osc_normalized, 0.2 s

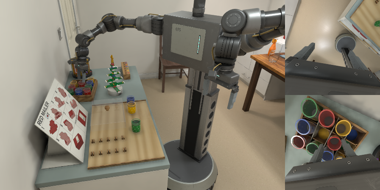R 464 -667 102, 21 0 -98, 0 -100 0, 58. L 408 351 359, 0 0 -100, -19 -98 0, 110. Base. Camera 1099 646 801, -59 -62 -52, -72 70 -1

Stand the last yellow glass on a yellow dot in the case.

[0.059, 0.211, 0.109, -0.004, 0.019, 0.176, -0.31, 0.000, 0.000, 0.000, 0.000, 0.000, 0.000, -1.00, 0.000, 0.000, 0.000]
